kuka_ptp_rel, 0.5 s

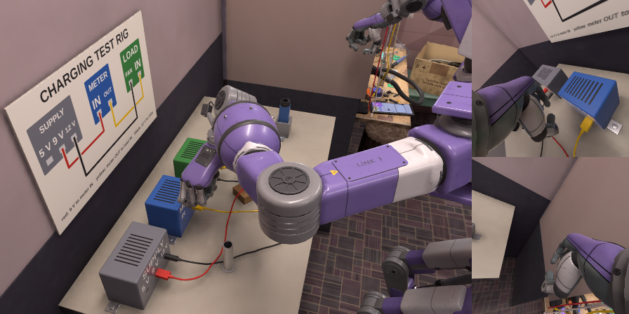R joints 153 88 -111 130 69 -75 54, 451 -336 192, 0 0 -100, 99 -17 0, 9, tips 18 30 106, 18 64 108, 6 43 74, -10 40 66. L joints 112 61 -84 104 55 -115 122, 493 386 105, -5 4 -100, -6 -100 -3, 8, tips 18 -31 106, 18 -64 108, 6 -44 74, -10 -40 66. Torso joints 369. Base. Camera 69 830 732, 46 -62 -64, -80 -60 0

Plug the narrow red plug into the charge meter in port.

R: PTP_REL {A1 0.70, A2 -0.04, A3 0.61, A4 -0.07, A5 0.75, A6 -0.69, A7 -0.31}
L: PTP_REL {A1 12.06, A2 -14.10, A3 -14.31, A4 -0.05, A5 4.93, A6 7.24, A7 1.25}
SET_torso({t1 -5.0})
